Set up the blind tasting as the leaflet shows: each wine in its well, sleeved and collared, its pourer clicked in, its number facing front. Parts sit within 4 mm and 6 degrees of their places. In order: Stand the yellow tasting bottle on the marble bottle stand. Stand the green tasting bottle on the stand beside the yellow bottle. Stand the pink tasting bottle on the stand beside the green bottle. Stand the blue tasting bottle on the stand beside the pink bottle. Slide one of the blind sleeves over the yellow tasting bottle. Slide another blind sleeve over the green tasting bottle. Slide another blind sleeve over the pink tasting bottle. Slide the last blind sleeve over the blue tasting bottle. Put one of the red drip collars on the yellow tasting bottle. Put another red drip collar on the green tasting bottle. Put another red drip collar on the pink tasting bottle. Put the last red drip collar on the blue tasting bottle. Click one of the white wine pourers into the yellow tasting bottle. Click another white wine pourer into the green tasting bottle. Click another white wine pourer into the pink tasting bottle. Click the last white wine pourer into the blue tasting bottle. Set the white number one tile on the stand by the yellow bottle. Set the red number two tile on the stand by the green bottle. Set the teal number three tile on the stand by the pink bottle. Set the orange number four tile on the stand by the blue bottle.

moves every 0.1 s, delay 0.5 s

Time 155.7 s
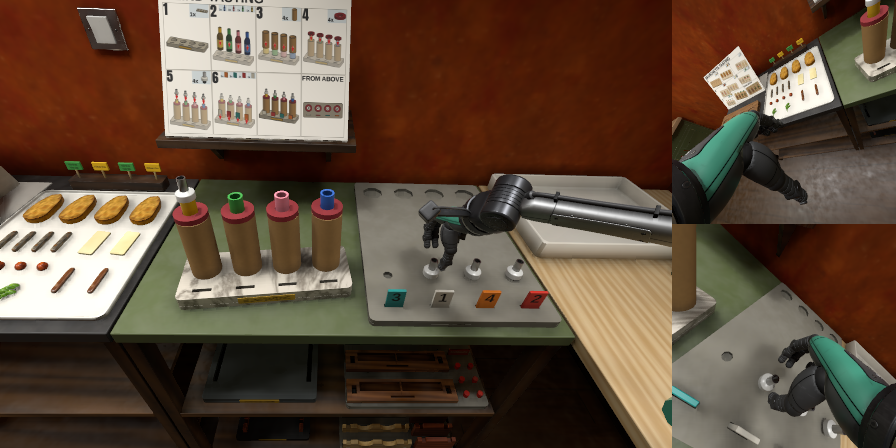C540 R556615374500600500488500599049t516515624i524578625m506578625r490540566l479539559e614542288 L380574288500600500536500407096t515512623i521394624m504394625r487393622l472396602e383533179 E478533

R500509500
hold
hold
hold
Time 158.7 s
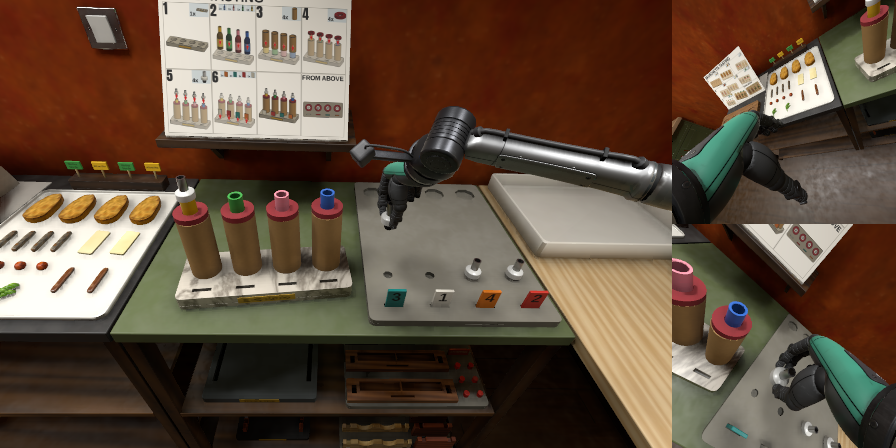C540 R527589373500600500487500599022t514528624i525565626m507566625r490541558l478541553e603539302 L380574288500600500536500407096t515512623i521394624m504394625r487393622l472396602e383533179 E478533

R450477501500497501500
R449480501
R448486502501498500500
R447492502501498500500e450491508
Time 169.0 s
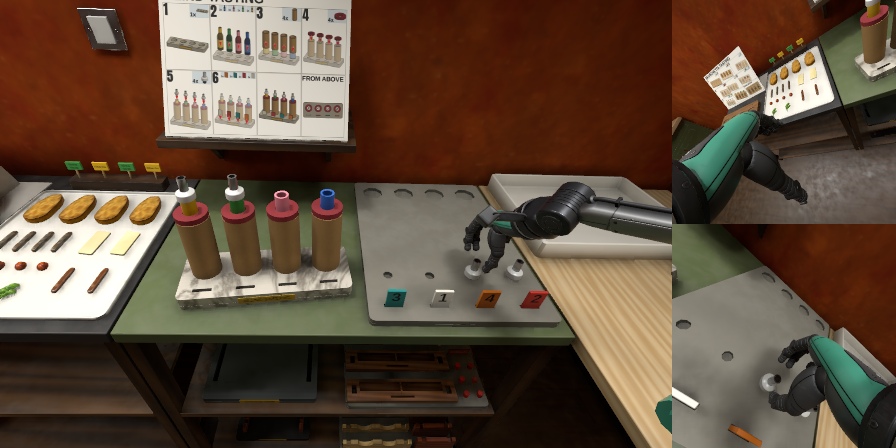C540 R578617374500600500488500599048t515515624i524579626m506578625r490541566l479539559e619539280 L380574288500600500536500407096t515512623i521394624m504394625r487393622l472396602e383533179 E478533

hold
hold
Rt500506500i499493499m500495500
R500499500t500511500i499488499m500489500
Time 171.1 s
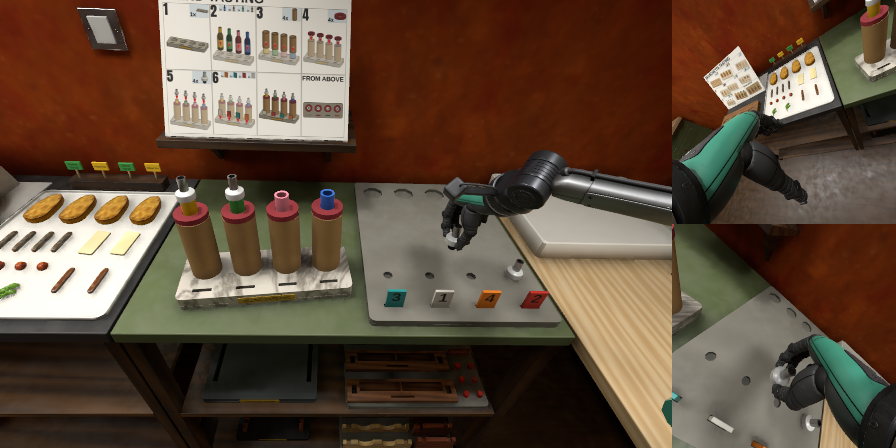C540 R560603374500600500488500599022t515529624i525566625m505565624r490540560l479539554e617539284 L380574288500600500536500407096t515512623i521394624m504394625r487393622l472396602e383533179 E478533

R454472502500497500500t505534485i496481493m500483493r500501499l500501499
R453472502500497500500
R453472501i498480493r499501499
R453473501500498500500t504535485r499501499
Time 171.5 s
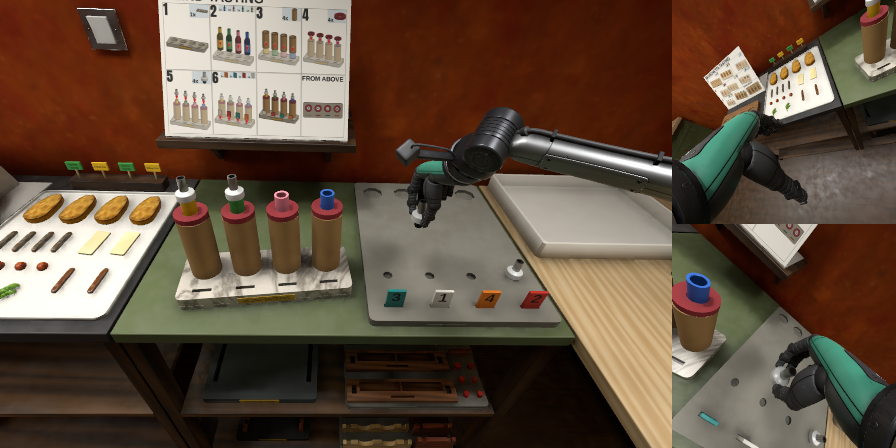C539 R541590375500600500486500599022t514529624i525566625m505565625r490541557l478541552e610539295 L380575288500600500536500407096t515512623i521394624m504394625r487393622l472396602e383533179 E478533

R452475501500497500500e463488522
R450480501
R449486501500498501500
R449499501t504534485
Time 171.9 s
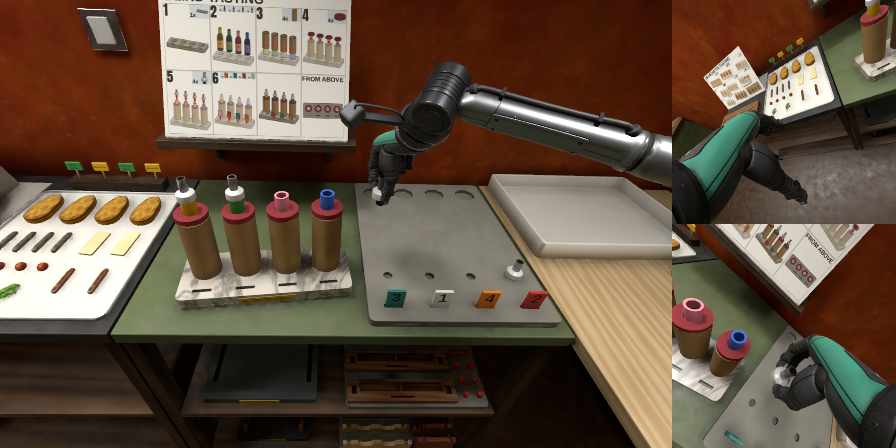C539 R521578376500600500482500598022t514529624i523566625m504565625r490542556l478542551e599537306 L380575288500600500536500407096t515512623i521394624m504394625r487393622l472396602e383533179 E478533

R453509502
R467517501501499500500
R482518500
R494512500e496501501
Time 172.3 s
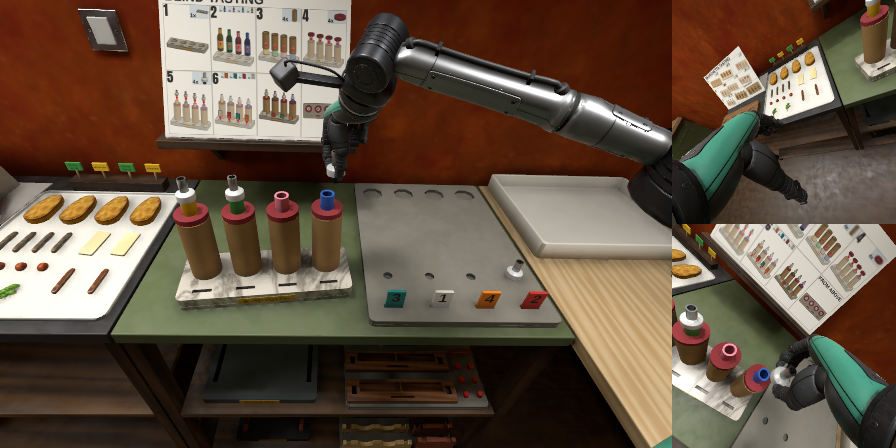C539 R500568376500600500479500598022t514529624i524566625m505565625r490543556l478542550e583533316 L380575288500600500536500407096t515512623i521394624m504394625r487393622l472396602e383533179 E478533

R498505500
R500500500t504533486i497481493m501483493
hold
hold
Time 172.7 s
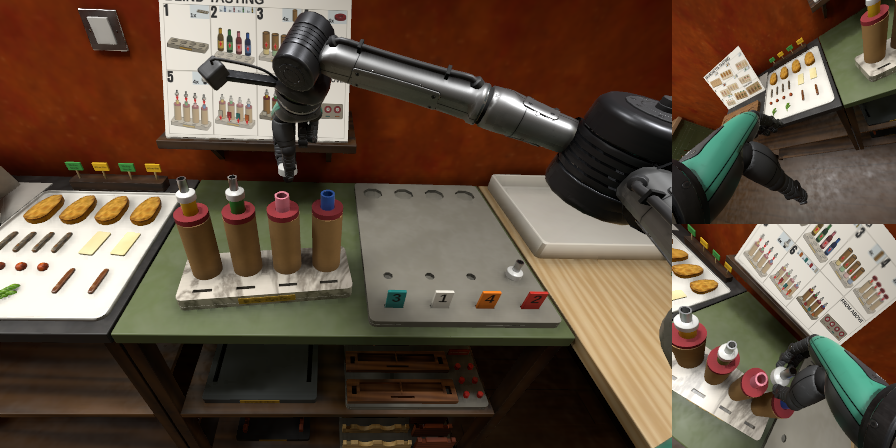C539 R481571377500600499477501597022t514529624i524566625m505565625r490543556l478542550e567534321 L380575288500600500536500407096t515512623i521394624m504394625r487393622l472396602e383533179 E478533

hold
hold
hold
hold
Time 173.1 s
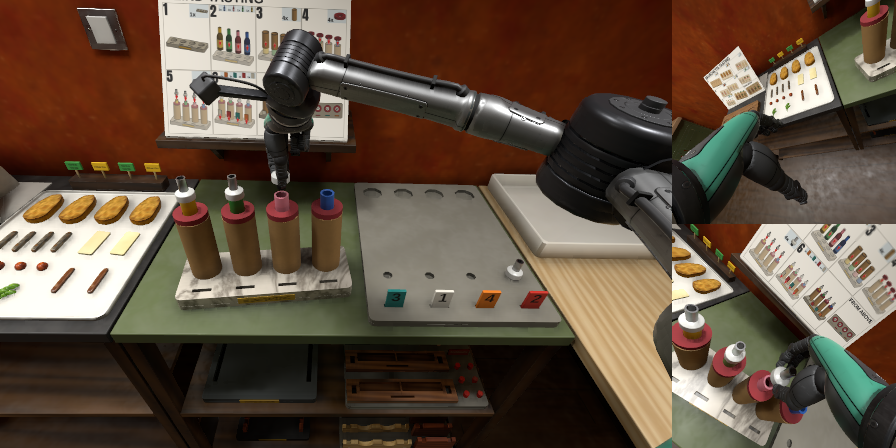C540 R479574377500600500477500597022t514529624i524566625m505565625r490543556l478542550e565534321 L380574288500600500536500407096t515512623i521394624m504394625r487393622l472396602e383533179 E478533

hold
R501500499t505532487m500484493
hold
R500500500
hold
R500502499501500500500
R500506497503500500500
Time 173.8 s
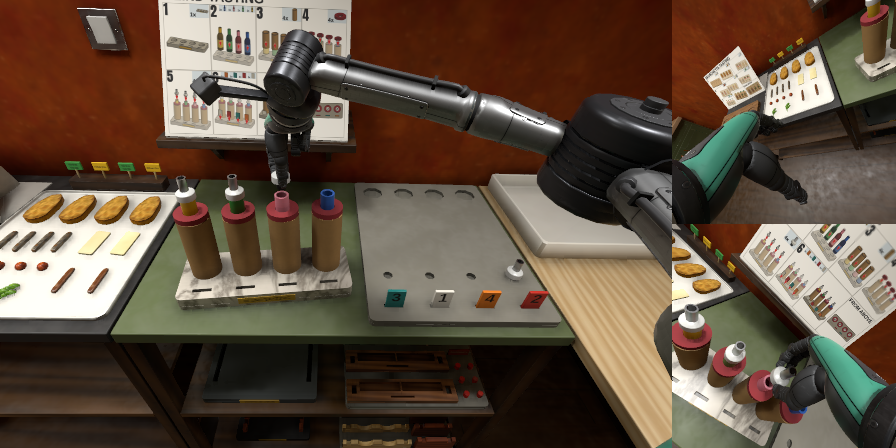C540 R479574377500600500477500597022t514528624i524566625m506566625r490543556l478542550e566534321 L380574288500600500536500407096t515512623i521394624m504394625r487393622l472396602e383533179 E478533

R500509497
R500509498
R500509499
R500510500501500500500
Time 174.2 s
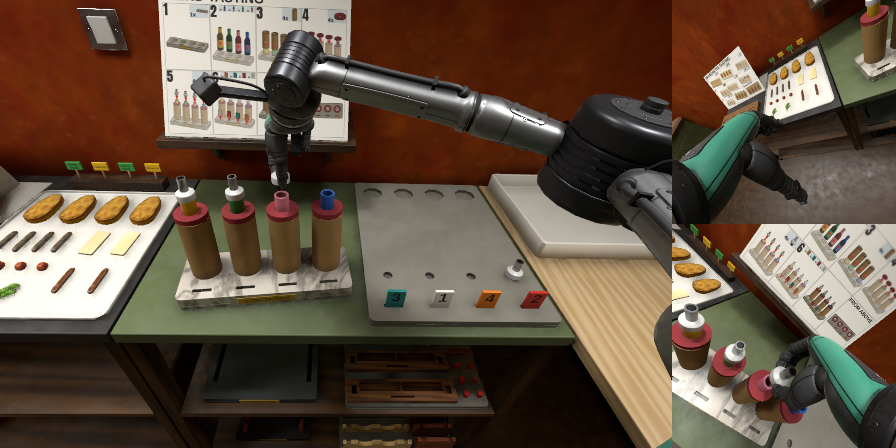C540 R479574377500600500477500597022t515528624i524566625m507566625r490543556l478542550e566534321 L380574288500600500536500407096t515512623i521394624m504394625r487393622l472396602e383533179 E478533

R500511500
R500511500
R501509500
hold
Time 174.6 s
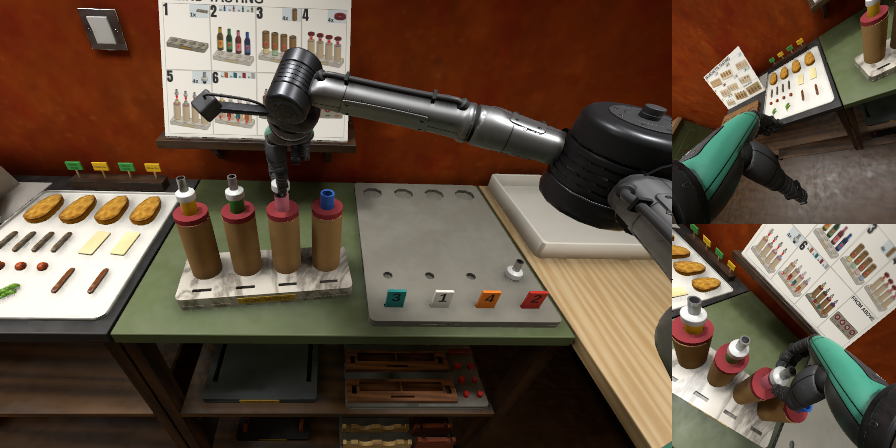C540 R479577376500600503477497597022t515528624i524566625m507566625r490543556l478542550e567535321 L380574288500600500536500407096t515512623i521394624m504394625r487393622l472396602e383533179 E478533

R500506500t504533486m499483493
R500502500t505534485i496480493
R500499500
R500495499
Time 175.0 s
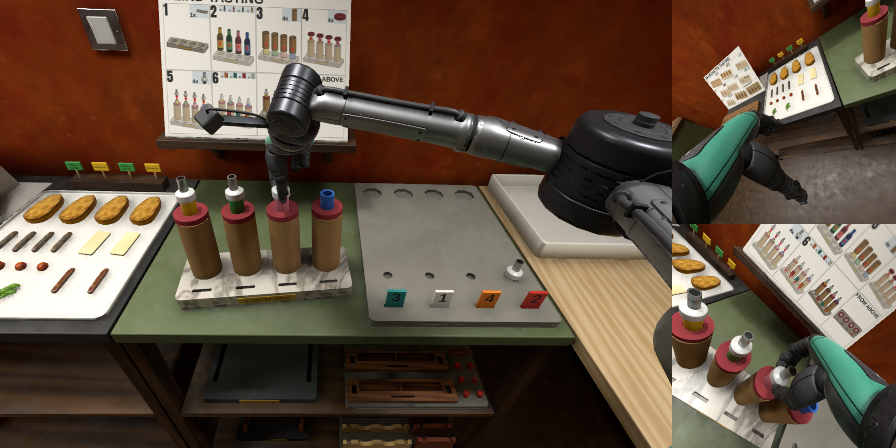C539 R479581376500600504477496597022t515528624i524566625m507566625r490543556l478542550e567537321 L380574288500600500536500407096t515512623i521394624m504394625r487393622l472396602e383533179 E478533

R500494499
hold
hold
hold
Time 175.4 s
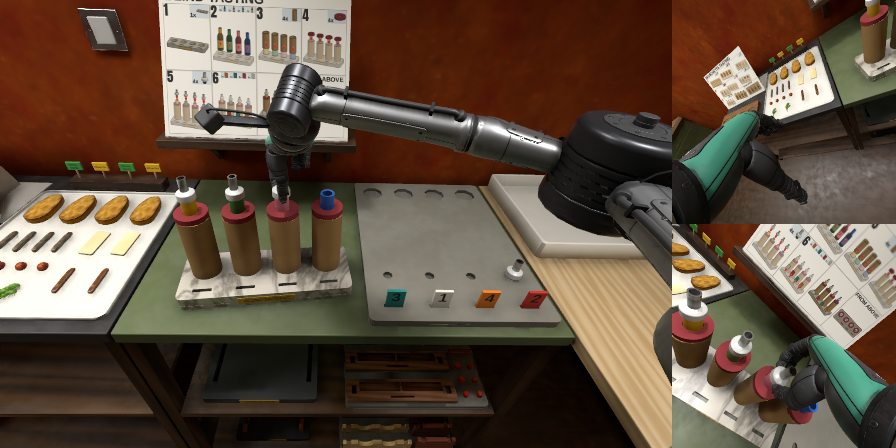C539 R479581376500600504477496597022t515528624i524566625m507566625r490543556l478542550e567537321 L380575288500600500536500407096t515512623i521394624m504394625r487393622l472396602e383533179 E478533

R500497500
hold
R500499500
R500502499
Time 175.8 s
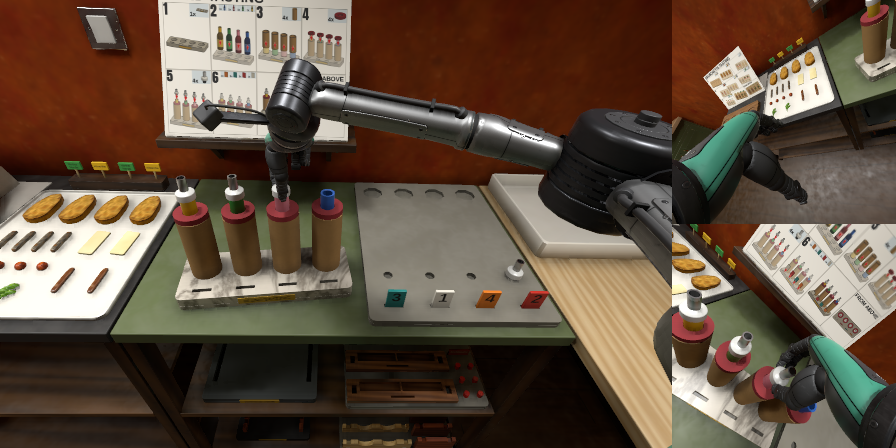C540 R479580376500600504477497597022t516528624i523566625m507565625r490543556l478542550e567537321 L380574288500600500536500407096t515512623i521394624m504394625r487393622l472396602e383533179 E478533

R500503499
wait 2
R501499500t501518495i499490497m499491497
Rt501500500i500499500m500499500
Rt500499500i500501500m500501500
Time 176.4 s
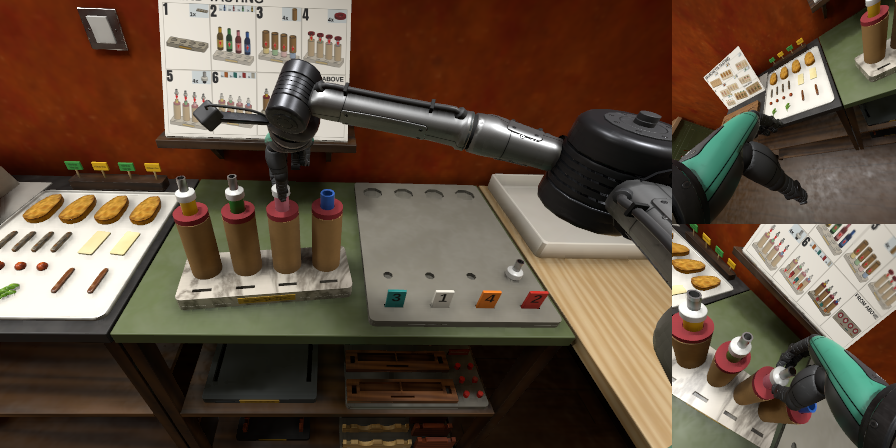C540 R479580376500600504477497597022t516528624i523566625m507565625r490543556l478542550e567537321 L380574288500600500536500407096t515512623i521394624m504394625r487393622l472396602e383533179 E478533

R500497499t500499500i499502500m501502500
R500488499t500499500i499502500m500502500
R500478499t500498500i500502500m500503500
R503476500t500492500i500508500m500508500r500499504l501499503e500488500
R508479501t500490500i500510500m500510500l500499503e507490498
R522478503t499492500i500507500r500498507l501498506e516492496
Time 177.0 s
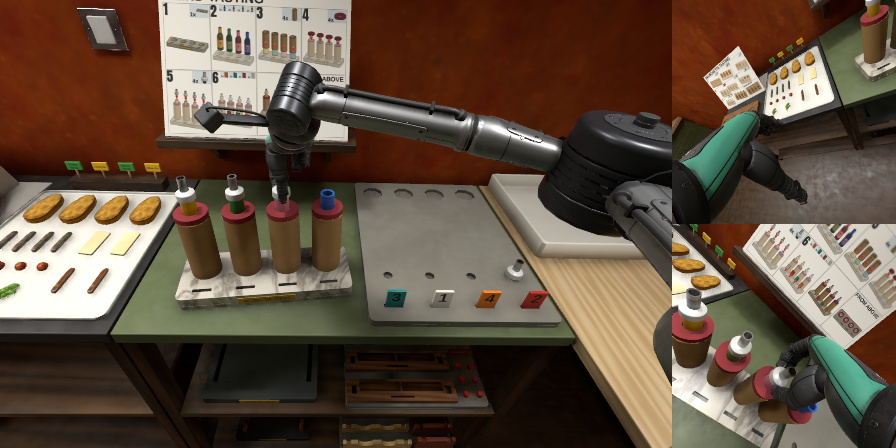C540 R479580376500600504477496597026t516526624i524567626m507566626r490543556l478542550e567537321 L380574288500600500536500407096t515512623i521394624m504394625r487393622l472396602e383533179 E478533

R536478504l500499503e528493492
R548486503499501500500r500500504e537497488
R553495502499502500500r500500502l501499503e542502484
R554507501r500500502e542505481
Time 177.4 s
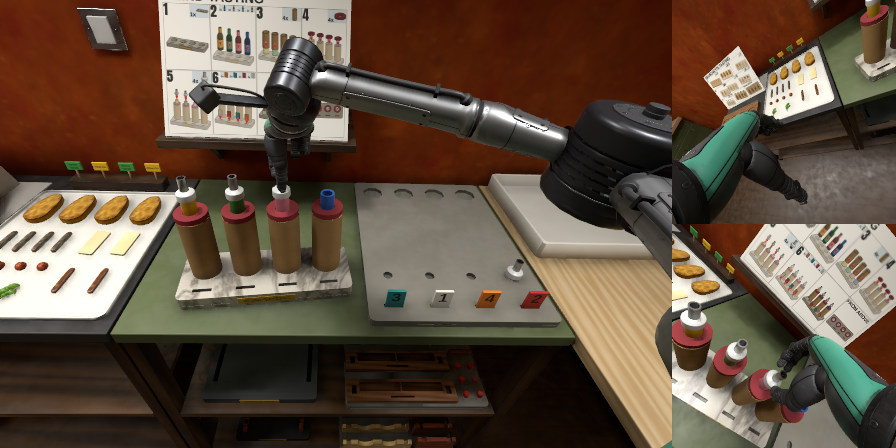C540 R480573376500600504477496597033t516523624i524571626m507571626r490542556l478542551e567534321 L380574288500600500536500407096t515512623i521394624m504394625r487393622l472396602e383533179 E478533

R552516501499501500500m499500500
R551521500499502500500r500500502l500500502
R551523499l500500501
R551522500500502500500
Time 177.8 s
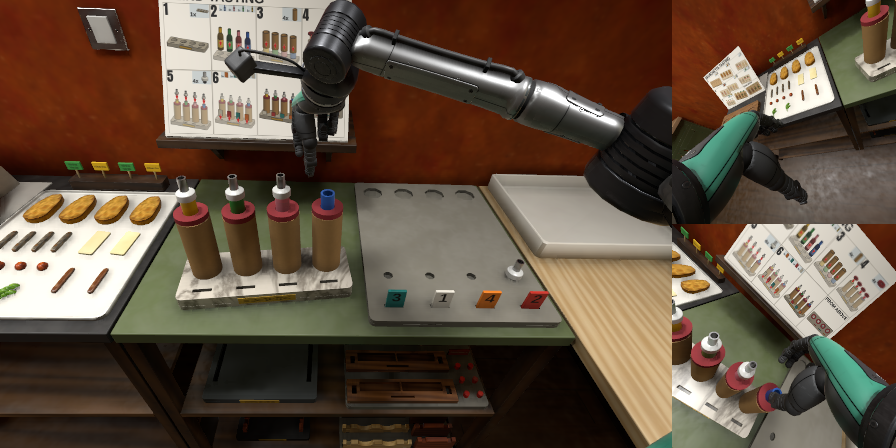C540 R494565377500600504478496597048t515516624i523578626m507578626r490541563l478540556e578532318 L380574288500600500536500407096t515512623i521394624m504394625r487393622l472396602e383533179 E478533

R551522500499502500500
R551521499499502500500
R551520499499502500500
R551519499499502500500
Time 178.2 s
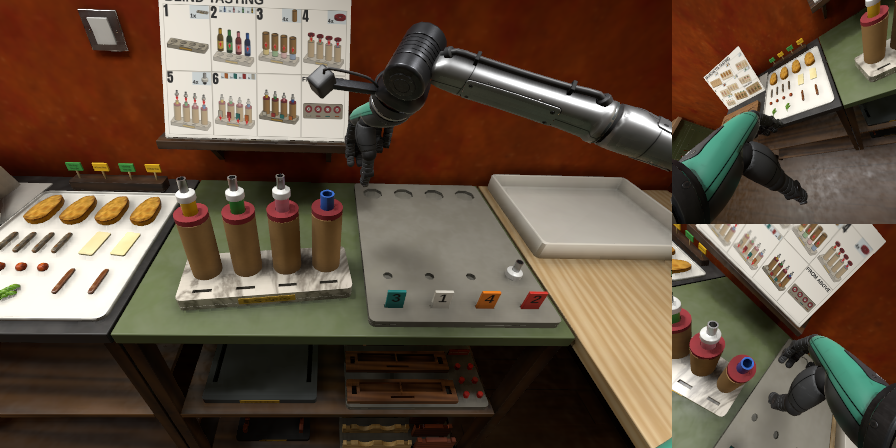C539 R516571378500600503480497598048t515515624i524578626m506578626r490541565l479539559e595535309 L380575288500600500536500407096t515512623i521394624m504394625r487393622l472396602e383533179 E478533

R552518499500503499500
R553518498
R552519497499502500500
R551521497
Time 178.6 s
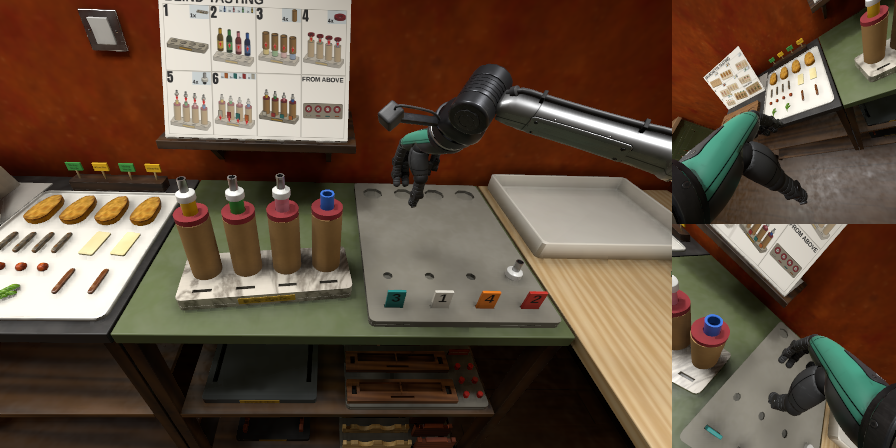C539 R538581377500600502482498598048t515515624i524578626m506578626r490541566l479539559e608538297 L380575288500600500536500407096t515512623i521394624m504394625r487393622l472396602e383533179 E478533

R551523497500501500500
R550524498500501500500e509500481
R549526498e507502486
R546529498500501500500e504502489
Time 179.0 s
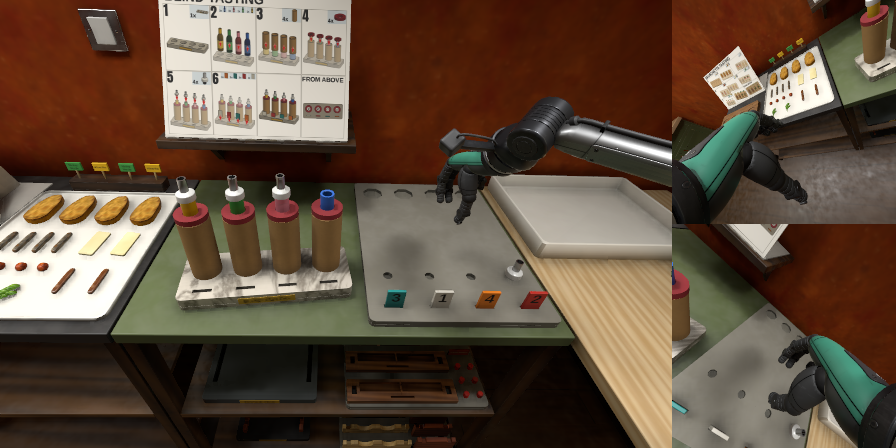C539 R560589377500600501486499599048t515515624i524578626m506578626r490541566l479539559e617538284 L380575288500600500536500407096t515512623i521394624m504394625r487393622l472396602e383533179 E478533

R542529498
R530528497
R517522499
R507513500
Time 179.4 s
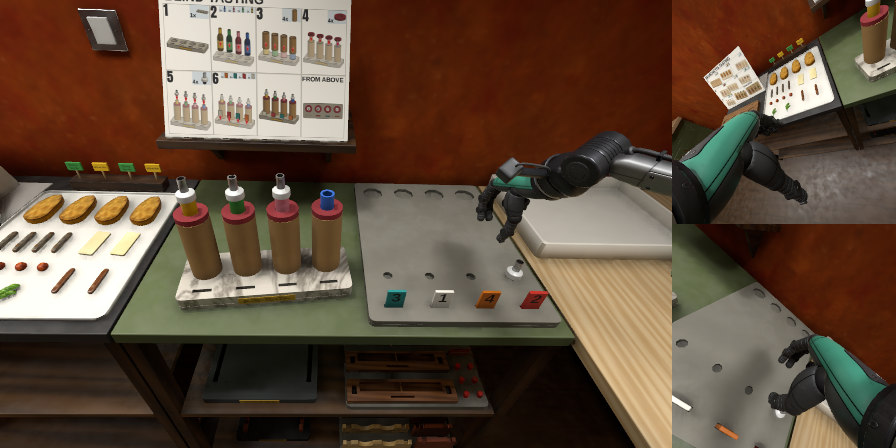C540 R582598376500600500487500599048t515515624i524578626m506578626r490541566l479539559e621536275 L380574288500600500536500407096t515512623i521394624m504394625r487393622l472396602e383533179 E478533

R502505500
R500501500
hold
hold
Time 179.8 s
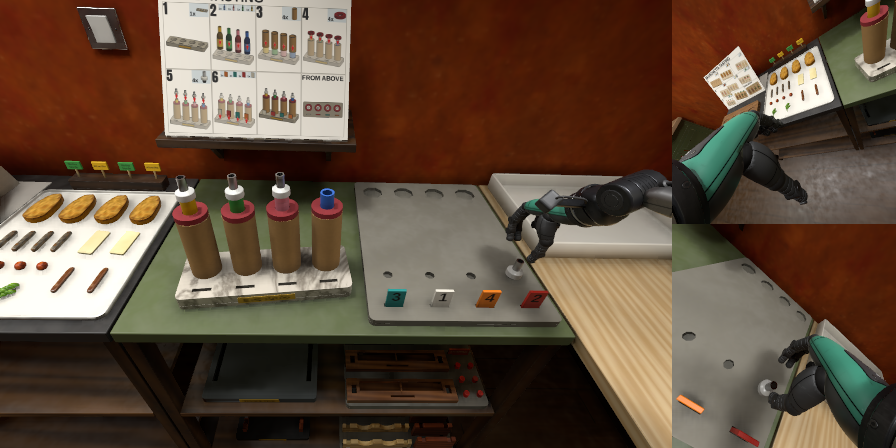C540 R599611374499600500488500599048t515515624i524578626m506578626r490541566l479539559e622537272 L380574288500600500536500407096t515512623i521394624m504394625r487393622l472396602e383533179 E478533

hold
R499507499
R497515498
R498520499
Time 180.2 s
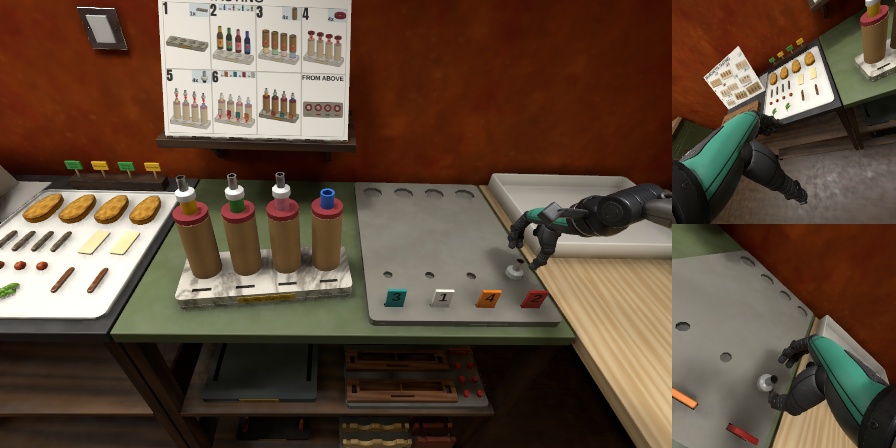C540 R601614374499600500488500599048t515515624i524578626m506578626r490541566l479539559e622537272 L380574288500600500536500407096t515512623i521394624m504394625r487393622l472396602e383533179 E478533

R499522500
R500520500
R501517500
R500509500
hold
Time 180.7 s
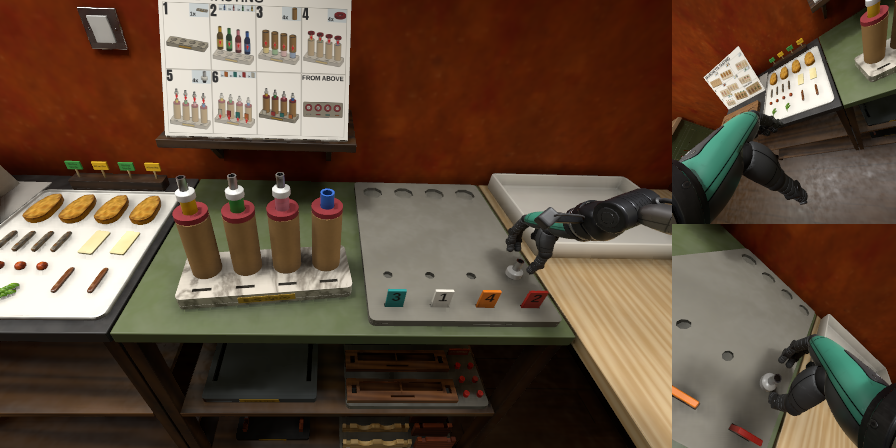C540 R600617374500600500488500599048t515515624i524578626m506578626r490541566l479539559e622537273 L380574288500600500536500407096t515512623i521394624m504394625r487393622l472396602e383533179 E478533

hold
hold
R500500500
Rt500506500i500494500m500494500
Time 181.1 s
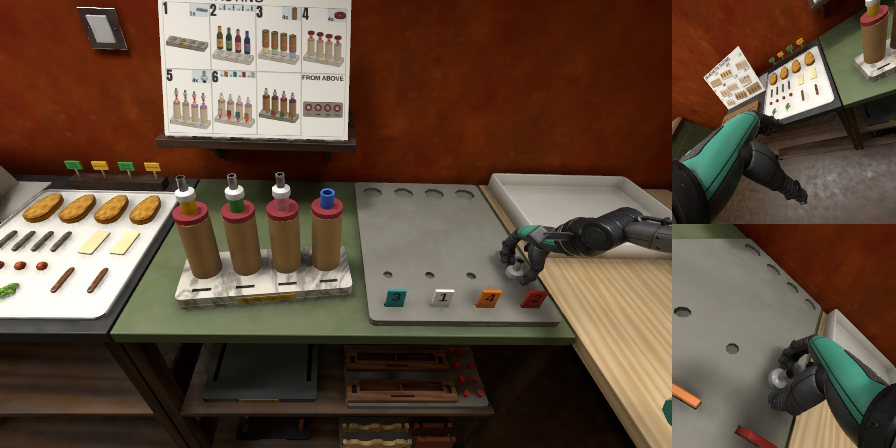C540 R600626374499600500488500599048t515515624i524578626m506578626r490541566l479539559e621539276 L380574288500600500536500407096t515512623i521394624m504394625r487393622l472396602e383533179 E478533

R500499500t500512500i500488500m500488500
Rt500512500i500487500m500487500
Rt500511500m500489500
Rt500501500i500494500m500497500
Rt501514496i499493498m500493497r500500498l500500499
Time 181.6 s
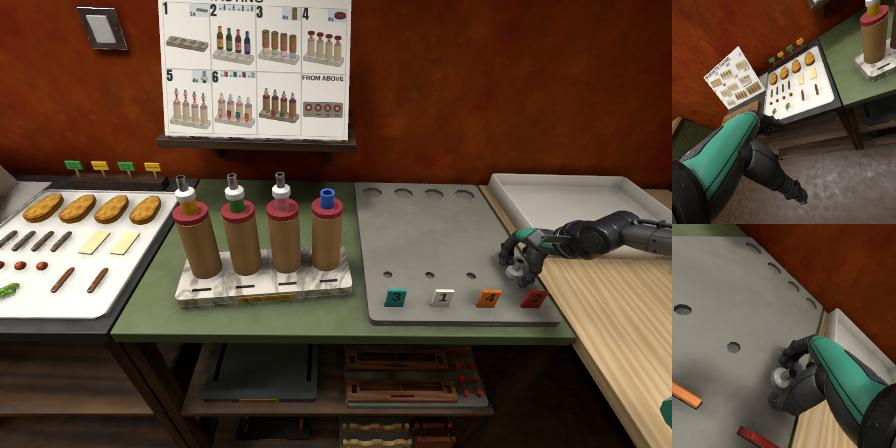C540 R600627374499600500488500599048t515515624i524578626m506578626r490541566l479539559e620539277 L380574288500600500536500407096t515512623i521394624m504394625r487393622l472396602e383533179 E478533

R500495499t503530489i498486495m500486493r500500497l501500497
R500486499t505540481i497482492m499482490
R493474500t505539482i497481492m499482491r500500497l501501497
R481465501t505540481i497478491m499479490r500500497l501501497
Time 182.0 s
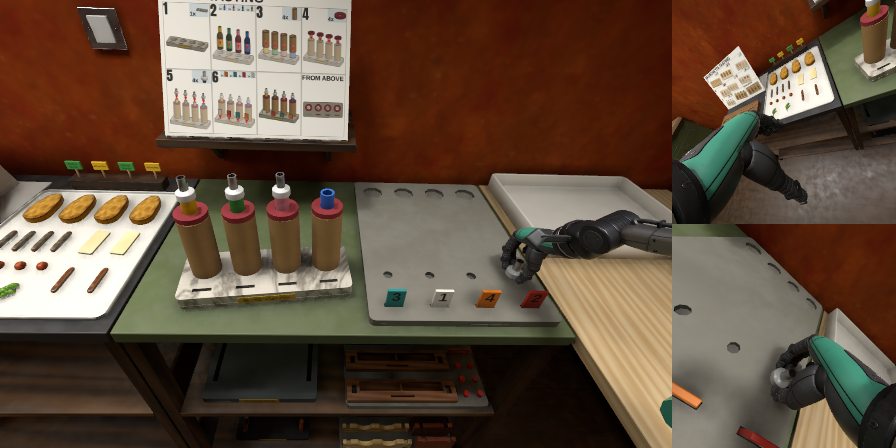C540 R600626374499600500488500599026t515525625i524566626m506566627r490541566l479539559e621539277 L380574288500600500536500407096t515512623i521394624m504394625r487393622l472396602e383533179 E478533

R470461501t504539482
R462463501r500500497l500500498
R458465502t504538483i496478492m501480491l500500498
R456467502t504536484i496479493r500501497l500500498
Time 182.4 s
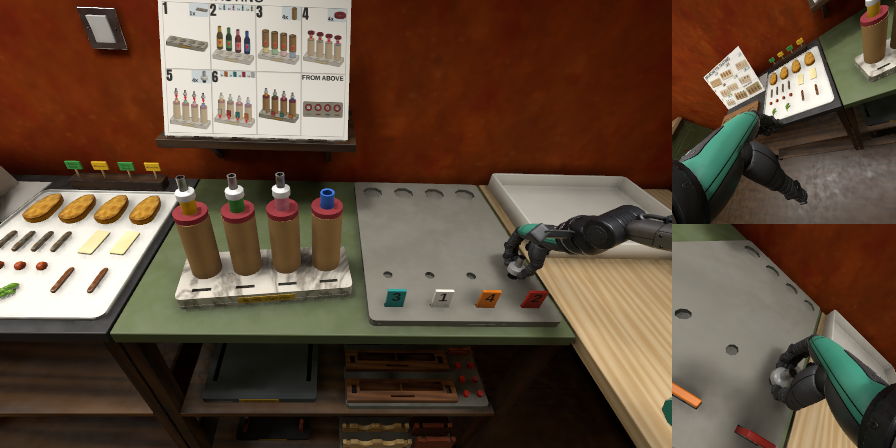C540 R600623374500600500488500599022t515528624i524565625m505566625r490541564l479539557e621538275 L380574288500600500536500407096t515512623i521394624m504394625r487393622l472396602e383533179 E478533

R455469502499499500500t503535485i497480493m500481492r500501497l500501498
R454470502499498500500t503534486i497481493m499482492
R453471502t502532488i497482494m499483493r500501498
R453471502500498500500t502530488i496483494m500484493l500501499
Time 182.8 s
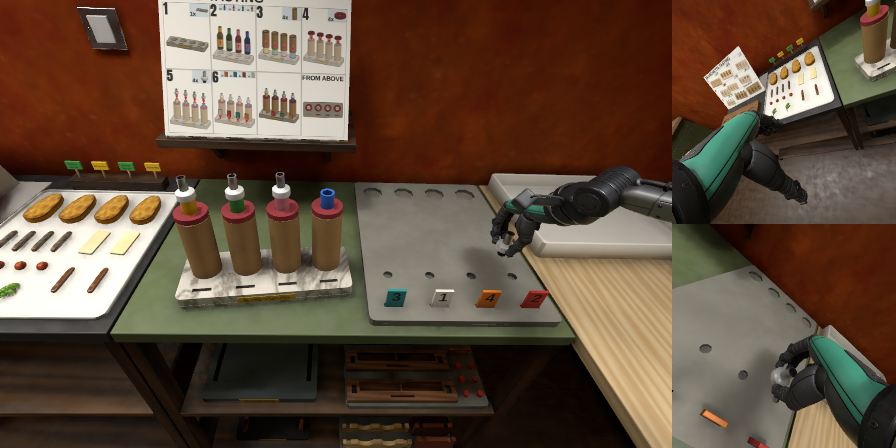C540 R586607375500600500488500599022t515528624i525565625m505565625r490541560l479540554e622537274 L380574288500600500536500407096t515512623i521394624m504394625r487393622l472396602e383533179 E478533

R453471502500497500500t502529489i497484494r500501499
R453472502500497500500t502528490i497484495m500485494r500501499e484497528
R453472503500497500500
R453471503500497500500t502530489
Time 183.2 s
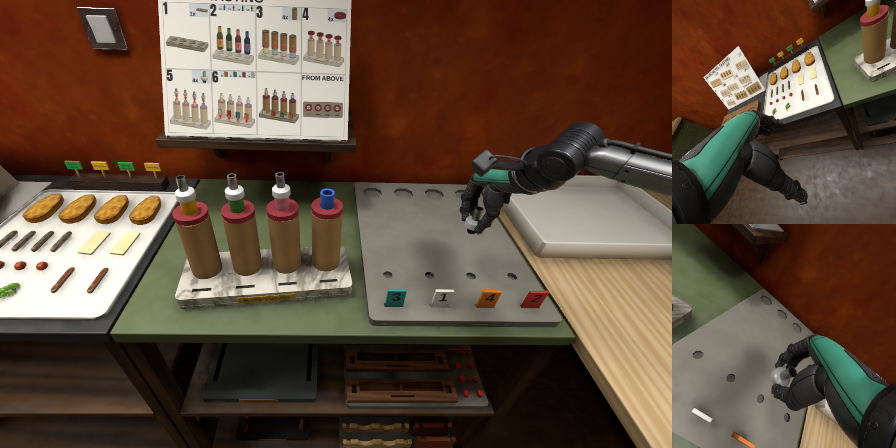C540 R567593375500600500487500599022t515528624i525565626m505566625r490541557l478541552e619537279 L380574288500600500536500407096t515512623i521394624m504394625r487393622l472396602e383533179 E478533

R452474502
R451474502500498501500
R450477502500497501500
R449481502500497500500e466491527
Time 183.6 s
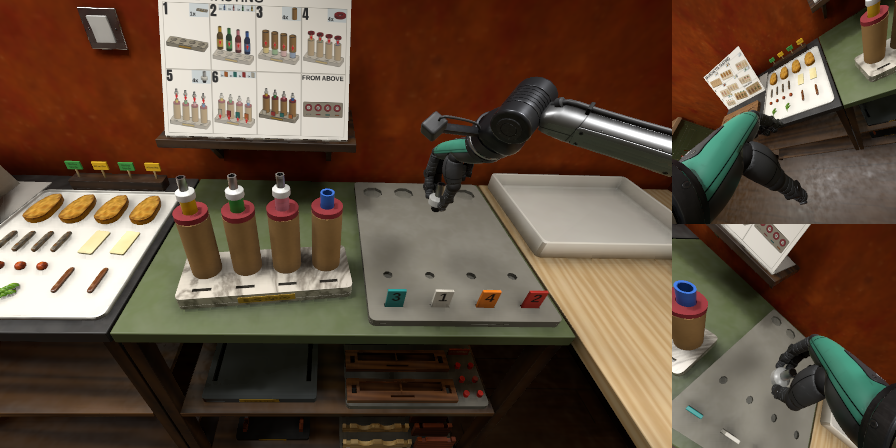C540 R547581376500600500483500599023t515527624i524565626m505565625r490543556l478542551e613537290 L380574288500600500536500407096t515512623i521394624m504394625r487393622l472396602e383533179 E478533

R449492502e464492525
R449504503500499500500e464497522
R458514502t503529489e471502516
R474518501
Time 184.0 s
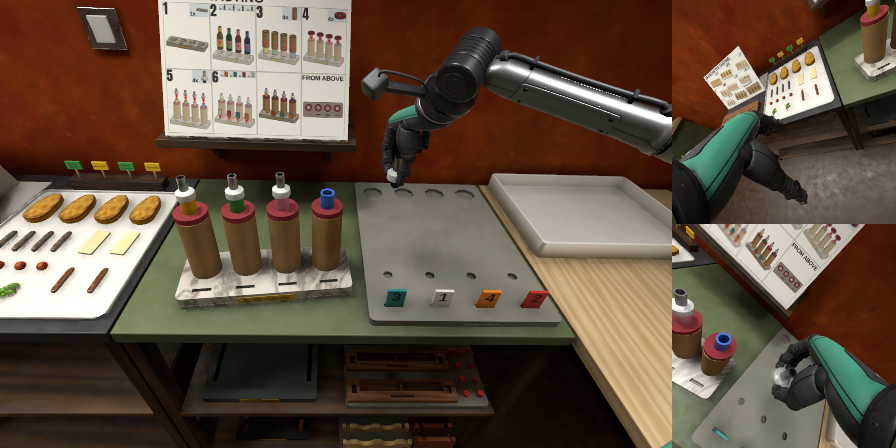C540 R526570377500600500480500598023t515527624i524565626m506566625r490543556l478542551e603535302 L380574288500600500536500407096t515512623i521394624m504394625r487393622l472396602e383533179 E478533

R489515500
R497508500
R499503500
hold
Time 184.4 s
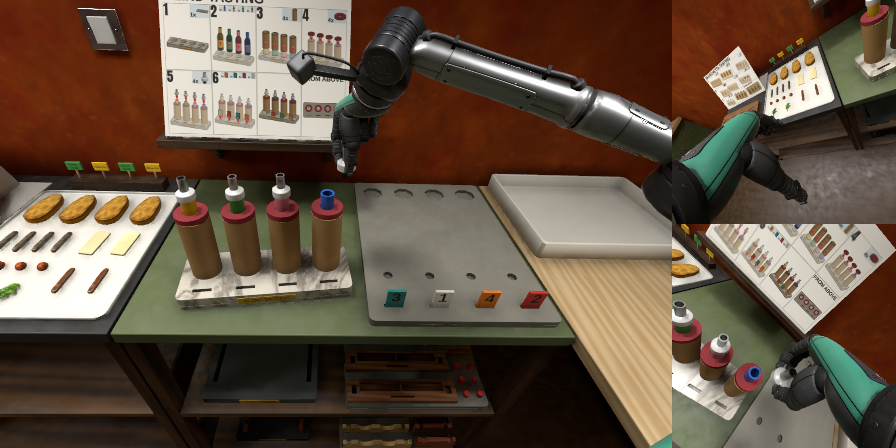C540 R505568379500600499477501597023t515527624i524565626m506566625r490543556l478542551e588533313 L380574288500600500536500407096t515512623i521394624m504394625r487393622l472396602e383533179 E478533

hold
hold
hold
R501504500501500501500
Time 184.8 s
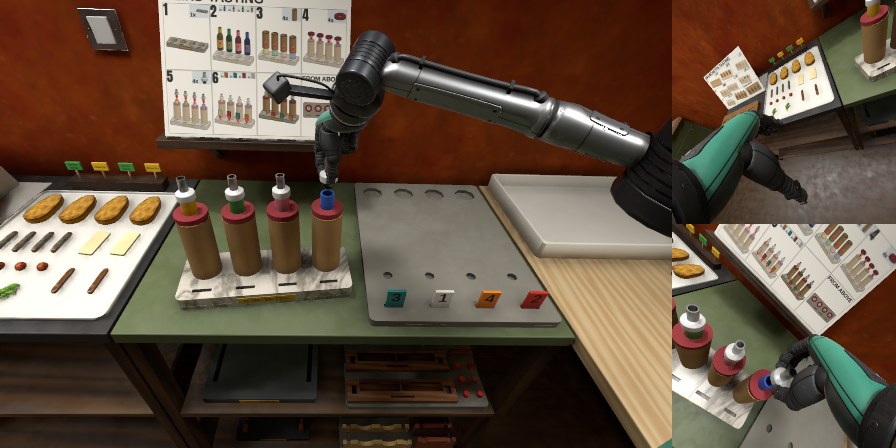C540 R500573379500600500477500597023t515527624i524565626m506566625r490543556l478542551e582535316 L380574288500600500536500407096t515512623i521394624m504394625r487393622l472396602e383533179 E478533

R501509500501500502500
R501511500501500502500
R500509500
R500509500
R500511500
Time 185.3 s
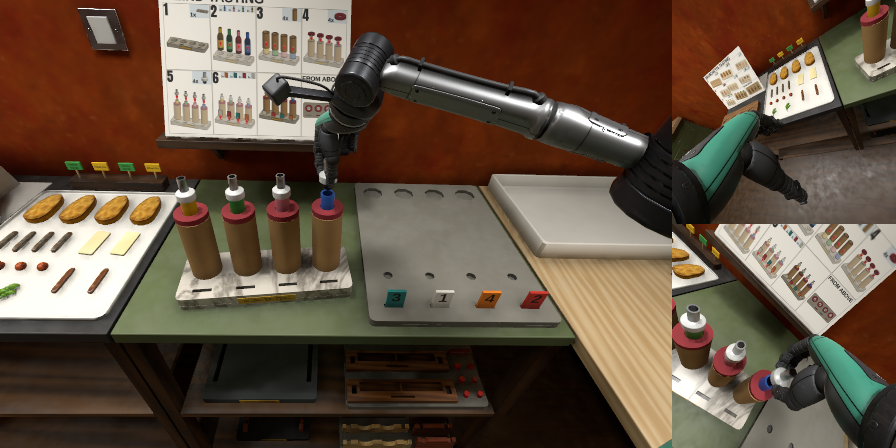C540 R500574379500600500477500597023t515527624i524565626m506566625r490543556l478542551e582535316 L380575288500600500536500407096t515512623i521394624m504394625r487393622l472396602e383533179 E478533

R500511500i497483494
R500510500
R501509500
hold
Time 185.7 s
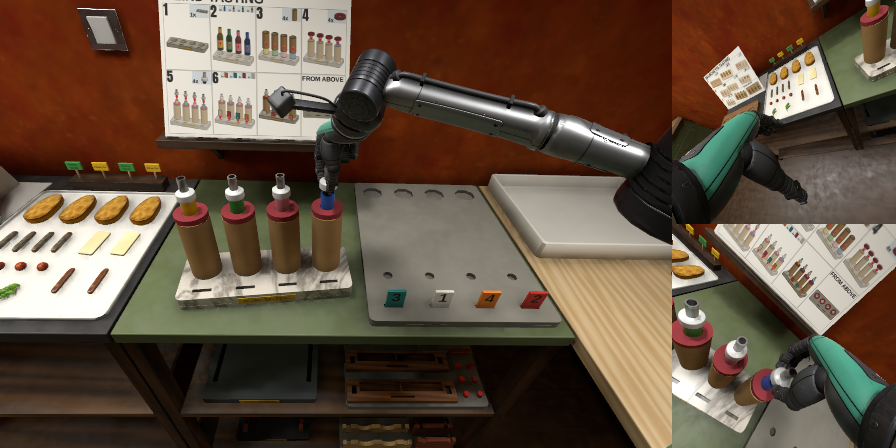C540 R500578379498600501478498597023t515527624i524565626m506565625r490543556l478542551e584537315 L380575288500600500536500407096t515512623i521394624m504394625r487393622l472396602e383533179 E478533

R501504501t503531489m500484494
R501501501t503531488
R501497501
R501495500
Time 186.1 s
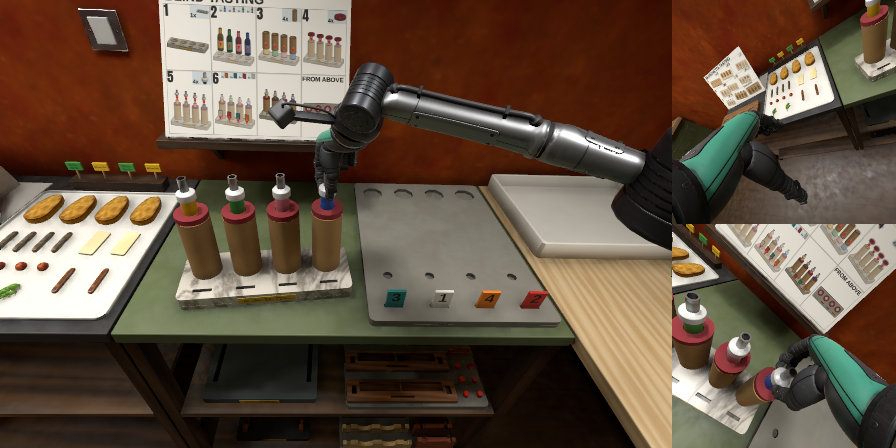C539 R499581379497600502477498597023t515527624i524564626m506565625r490543556l478542551e584538316 L380574288500600500536500407096t515512623i521394624m504394625r487393622l472396602e383533179 E478533

R500495500
Rt503530489m500485493
hold
R500496499
